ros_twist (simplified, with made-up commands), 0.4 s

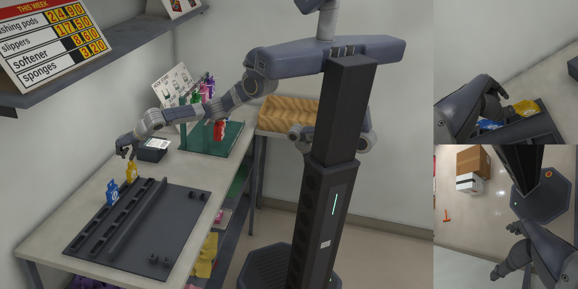R 147 -228 -22, -10 -90 -43, -49 42 -76, 96, tips 15 -12 123, 21 106 124, 4 106 125, -13 107 122, -28 104 102. L 312 670 149, 7 10 -99, -55 -83 -12, 6, tips 15 -32 125, 16 -62 125, 7 -44 74, -10 -41 66, -22 -39 59. Base. Camera -965 815 944, 79 -33 -51, -38 -92 1

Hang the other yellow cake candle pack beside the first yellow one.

right_twist: {linear: {x: 0.000, y: 0.000, z: 0.000}, angular: {x: 0.00, y: 0.00, z: 0.00}}
right_gripper: {position: 0.096}
right_thumb: {thumb_x: 0.000, thumb_y: 0.000, thumb_z: 0.000}
right_index: {index_x: 0.000, index_y: 0.000, index_z: 0.000}
right_middle: {middle_x: 0.000, middle_y: 0.000, middle_z: 0.000}
right_ring: {ring_x: 0.000, ring_y: 0.000, ring_z: 0.000}
right_little: {little_x: 0.000, little_y: 0.000, little_z: 0.000}
left_twist: {linear: {x: 0.001, y: -0.001, z: -0.017}, angular: {x: 0.00, y: 0.00, z: 0.00}}
left_gripper: {position: 0.006}
left_thumb: {thumb_x: 0.000, thumb_y: 0.000, thumb_z: 0.000}
left_index: {index_x: 0.000, index_y: 0.000, index_z: 0.000}
left_middle: {middle_x: 0.000, middle_y: 0.000, middle_z: 0.000}
left_ring: {ring_x: 0.000, ring_y: 0.000, ring_z: 0.000}
left_little: {little_x: 0.000, little_y: 0.000, little_z: 0.000}
cmd_vel: {linear: {x: 0.000, y: 0.000}, angular: {z: 0.000}}
